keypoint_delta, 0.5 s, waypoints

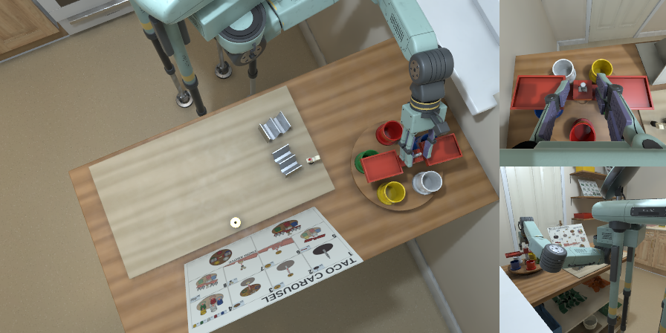R 433 940 196, 17 76 -63, -96 0 -27, 45. Base. Camera 1120, 0 99 17, 100 0 0

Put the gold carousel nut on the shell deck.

R490467517500499501501499500
